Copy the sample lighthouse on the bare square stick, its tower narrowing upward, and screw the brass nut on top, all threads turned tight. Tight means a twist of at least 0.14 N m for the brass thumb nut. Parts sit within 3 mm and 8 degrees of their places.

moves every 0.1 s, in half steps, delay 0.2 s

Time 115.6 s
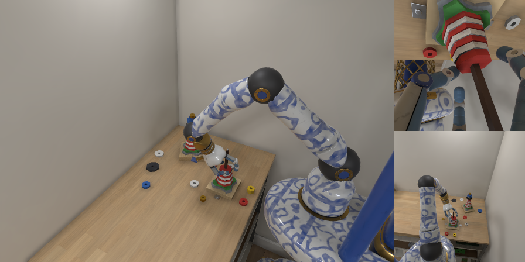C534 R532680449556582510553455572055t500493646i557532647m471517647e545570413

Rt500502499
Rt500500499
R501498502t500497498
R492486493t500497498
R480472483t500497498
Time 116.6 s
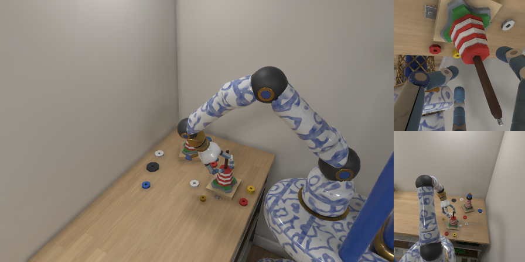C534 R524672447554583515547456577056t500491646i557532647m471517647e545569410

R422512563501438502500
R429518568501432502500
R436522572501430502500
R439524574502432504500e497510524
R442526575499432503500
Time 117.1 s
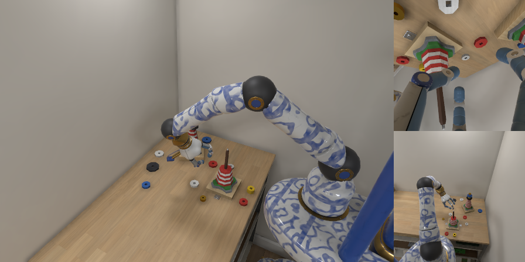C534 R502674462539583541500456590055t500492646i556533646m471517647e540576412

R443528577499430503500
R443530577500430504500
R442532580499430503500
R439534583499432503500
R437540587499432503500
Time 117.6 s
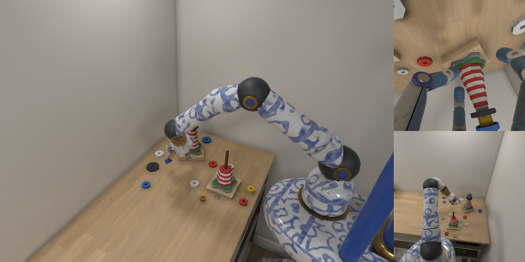C534 R485682483506584555447456573055t500492646i556533646m471517647e539580423

R435544588499434503500
R437544582499444503500
R442542571499454503500
R452536552500468504500
R468528534500480504500
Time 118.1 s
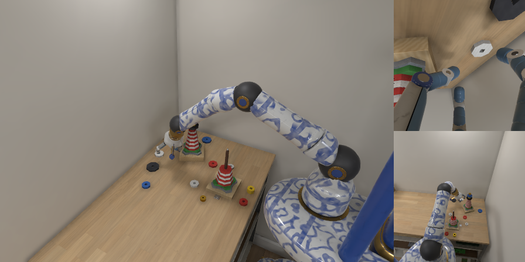C534 R467693505477584548416457534055t500492646i556533646m471517647e541597445

R484514517499488503500
hold
R501500502
hold
hold
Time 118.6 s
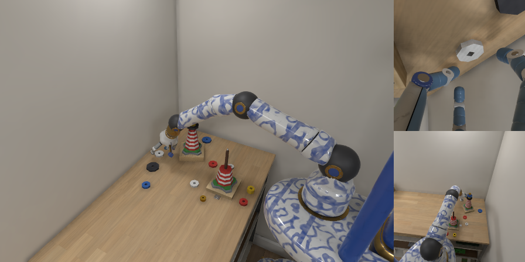C534 R461698512469584544413456522055t500492646i556533646m471517647e542604450

hold
R497514508501504502500
R492530515501508502500
R493534513500508500500
R498528505
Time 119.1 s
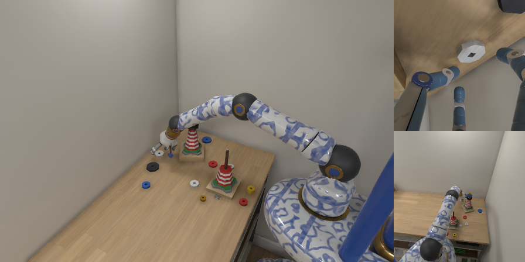C534 R460701513470584545414455525055t500492646i556533646m471517647e541609450

R500516500
hold
hold
Ri501500501
Ri492495501
Ri491494501
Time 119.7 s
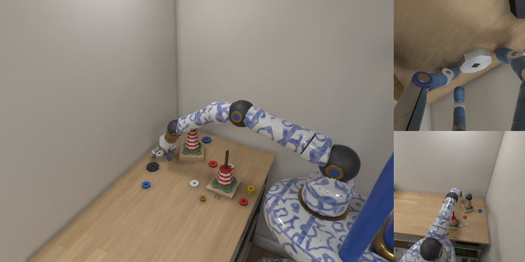C534 R460705514470584546414456526055t500492646i556533646m471517647e540613450

hold
hold
Ri497498500
hold
hold
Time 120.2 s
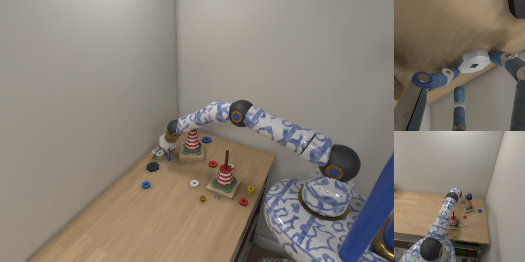C534 R460705514470584546414456526048t500492646i547528647m471517647e540612450

Ri498498500
hold
Rt500501501
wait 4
Rt500499500
Rt500498499
Rt500497499
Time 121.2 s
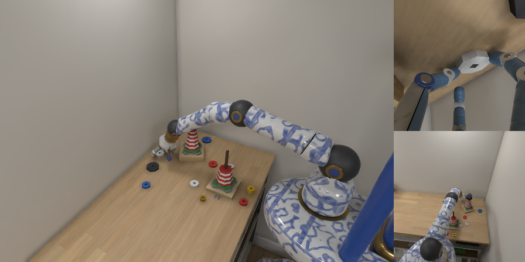C534 R460705514470584546414456526048t500493647i547528647m471517647e540612450

Rt500497499
hold
Rt500500501i491494500
Rt500504500
Rt500507499
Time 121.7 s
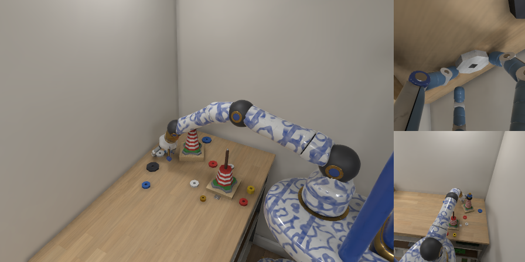C534 R460705514470584546414456526048t500490646i545527647m471517647e540613450

Rt500507499
Rt500507499
Rt500505499
Rt500503498
Rt500501497
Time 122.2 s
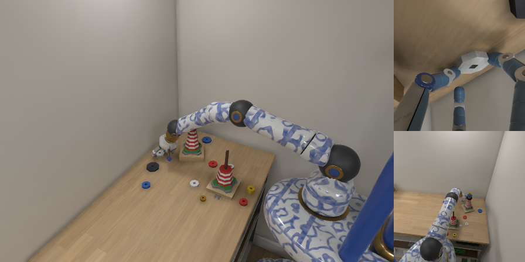C534 R460705514470584546414456526046t500494648i545527647m471517647e540613450

Rt500498498
hold
hold
hold
R504478498500498500500
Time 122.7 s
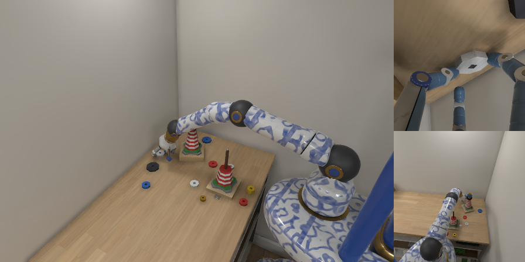C534 R460705514470584546414456526047t500490646i544526647m471517647e540613450

R507454492500494500500
R519434476500484500500t500503501
R533426460500474500500t500506500
R550424449500466500500
R562426441499458498500t500508498
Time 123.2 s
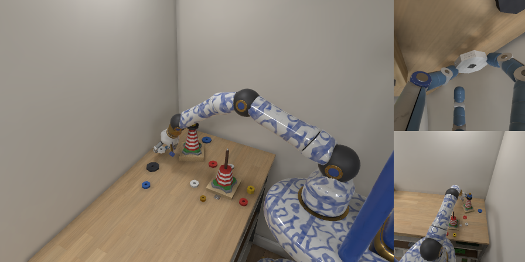C534 R463692509465583543412455516047t500490648i544526647m471517647e545595449

R570428439498452496500t500508497
R572432443498448496500t500507496e622426540
R574434444499444498500e639450554
R576434447499442498500e649470558
R576434447497442499500
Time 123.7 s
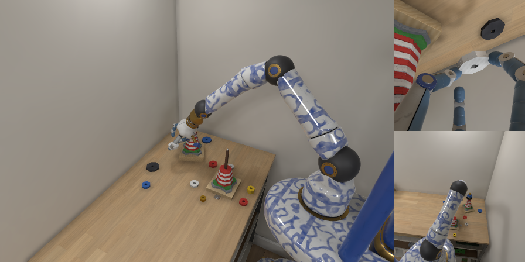C534 R482673493451584524414456475045t500496646i546527647m471517647e573571455

R577434449497442499500
R580436450497444499500
R582438449497448499500
R586442449498452501500
R590448447498458501500
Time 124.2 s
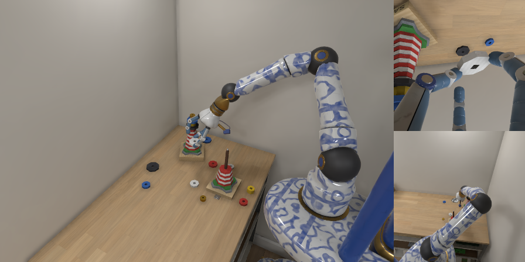C534 R503655477446584498436458436045t500496646i547527647m471517647e610570464

R586462449497468499500e600522493
R579478452497478499500
R561492462497488499500
R544502473
R524504485
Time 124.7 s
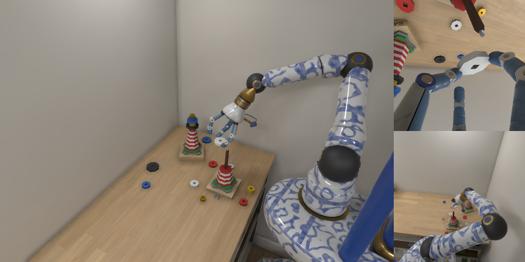C534 R525647464448584485454458422045t500496646i547527647m471517647e635572460

hold
hold
hold
R505510502489508497500
R511520503483516493500
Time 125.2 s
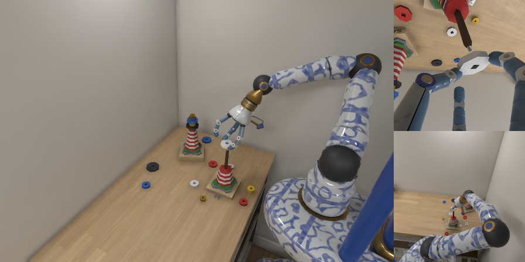C534 R528647462448584484455457422045t500496646i547527647m471517647e638573459

R508520503488512495500
R503516501
R500516500
R500520500
R502522499
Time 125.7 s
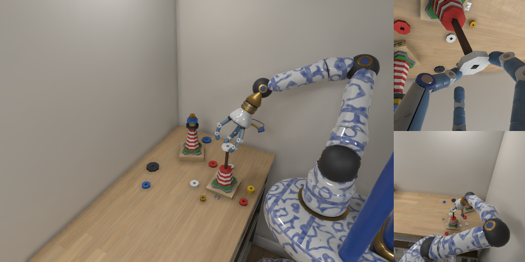C534 R530653462450584481447453429045t500496646i547527647m471517647e637574460

R502524499
R500536500
R498552501
R500570500
R502582499
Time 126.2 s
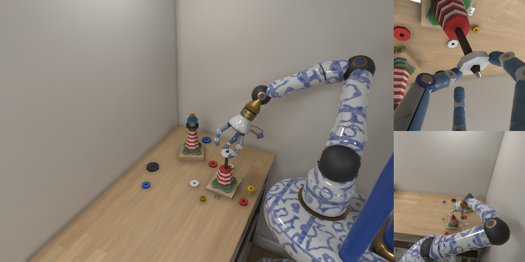C534 R530662462450584481448453429045t500496646i547527647m471517647e635576463

R499570498
R499550498
R502526499
hold
hold
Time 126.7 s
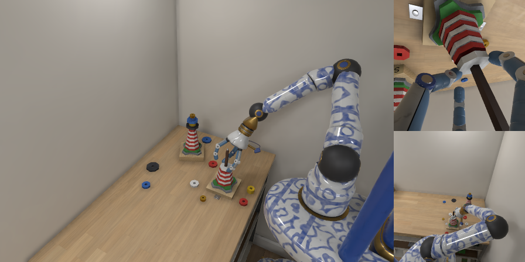C534 R530678462450584481448453429045t500496646i547527647m471517647e629581468

hold
hold
R499500498
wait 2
Rt500494502i507504500
Rt500492502i510505499
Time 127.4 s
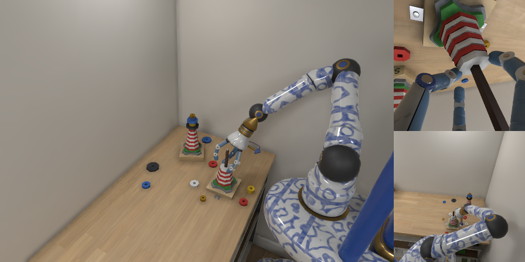C534 R530678462450584481447453429045t500496646i547527647m471517647e629580468

Ri510506499
Rt500493501i505503499
Rt500501500i499500500
Rt500503499
Rt500505499
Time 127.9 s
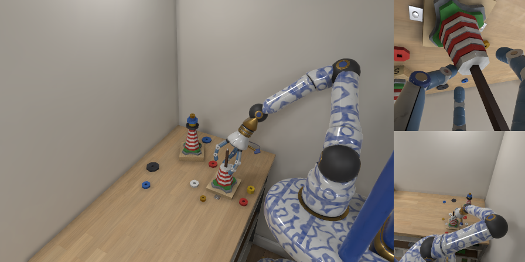C534 R530678462450584481447453429058t500487648i556532647m471517647e629580468

hold
Ri499500500
hold
Rt500502500
Rt500502499
R503498501t500502499
R512486505
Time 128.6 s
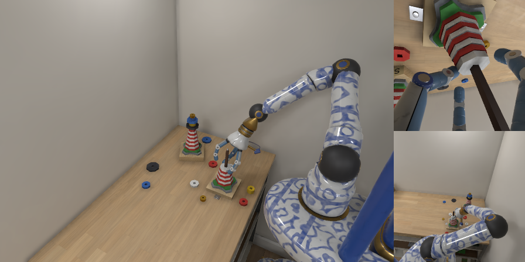C534 R530678462450584481447453429053t500492647i554531647m471517647e629580468

R519472515
R520470530500496500500t500499500
R514478545500490500500
R496494563500478500500
R480510575501468502500
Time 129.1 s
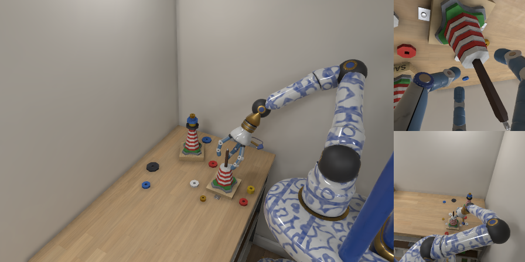C534 R533673467450585480449453428053t500493646i554531647m471517647e636584468

R464528577504458503500
R454542571505450504500
R448558561505448504500
R449568553505448504500
R456570550504454503500
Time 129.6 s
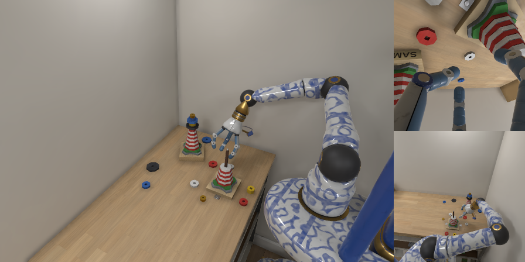C534 R526679486458583464480453414053t500492646i554531647m471517647e623608482

R466566547504462503500
R479556538504474503500
R488540529504486500500
R493520517504494500500
R498506505
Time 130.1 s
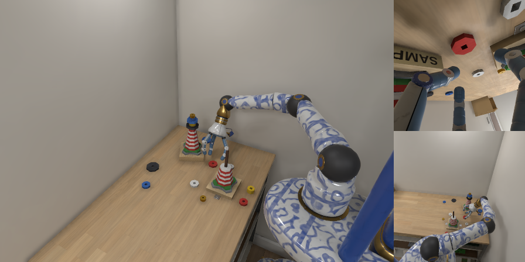C534 R517696498471583452513454412053t500492646i554531647m471517647e601625485

hold
hold
R494512488
R490526476502502499500
R494530480e504520500
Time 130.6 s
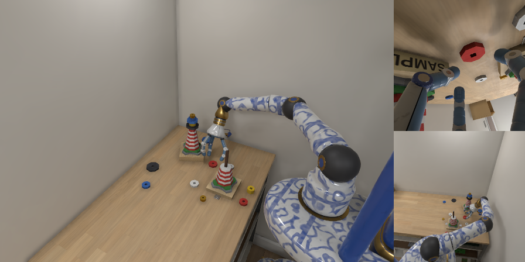C534 R517698499472584453515455412053t500492646i554531647m471517647e600626485

R498528492
R499518498
R499506498
hold
Ri499499500
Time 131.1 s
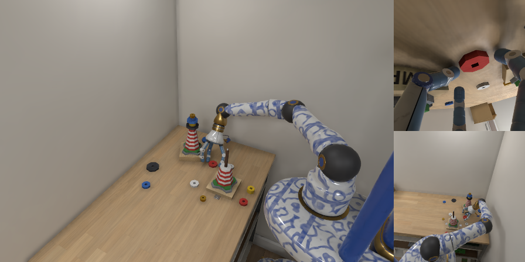C534 R515704495472584454514456411053t500492646i554531647m471517647e601629485

Ri493496500
Ri491494501
Ri491494500
Ri491494500
Ri491494499
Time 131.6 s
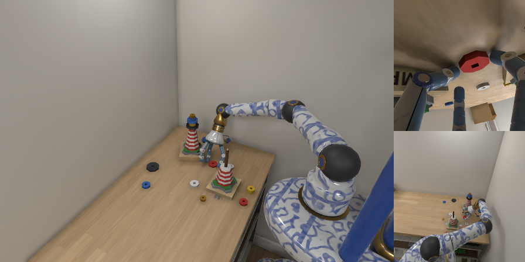C534 R515704495472584454514456411047t500492646i546527647m471517647e601629485

Ri491495499
Rt500501501i490495499
hold
Rt500502500i491494499
hold
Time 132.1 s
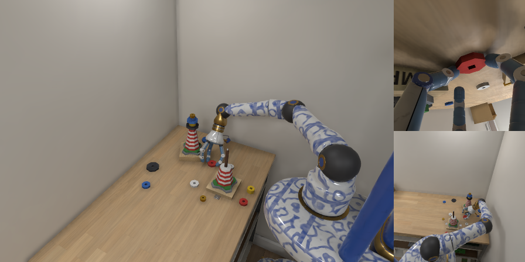C534 R515704495471584454514456411044t500492647i541525647m471517647e601629485

Rt500502498i492492499
hold
hold
R499478498
R499452494
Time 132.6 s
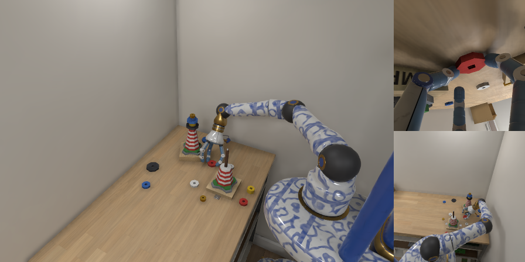C534 R515704495472584454514456411044t500491647i542524647m471517647e601629485

R501424484501498502500
R500406473
R499392462501496502500
R498386454501494502500e525438492
R501388445501494502500
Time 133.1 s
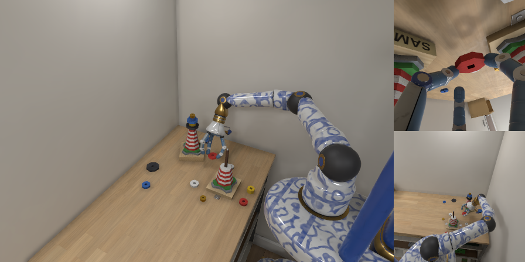C534 R515683490471584455515457411044t500491647i542523647m471517647e606615484

R505390439501494502500
R508394433
R512402428498494501500
R521422428
R529444431498496501500e538466482
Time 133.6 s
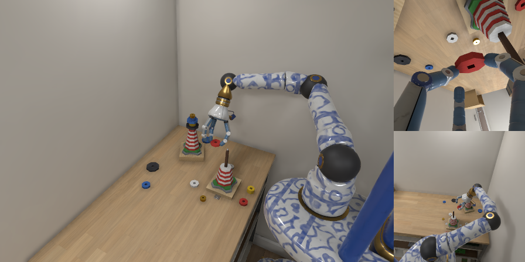C534 R517654473472585455520460411044t500491647i541523647m471517647e613597480

R531472443
R529492460
R518500479
hold
hold
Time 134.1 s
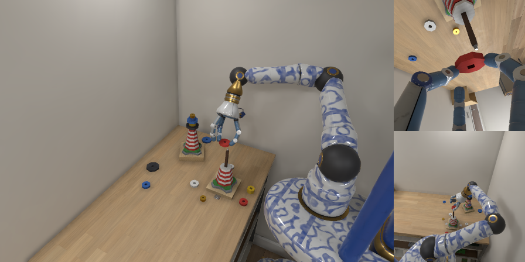C534 R524647459473585455521460411044t500491647i541523647m471517647e622591476

hold
R508506494498500501500
R515514490496500502500
R511518494
R504518498
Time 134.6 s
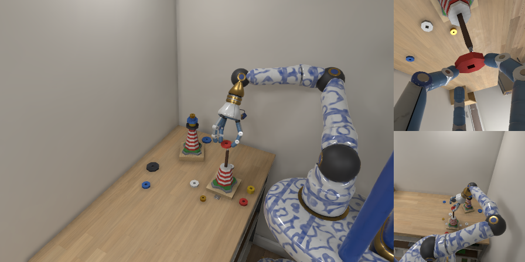C534 R526649458472584453522458412044t500491647i541523647m471517647e624592476

R500518500
R500518500
R500520500
R500524500
R500534500
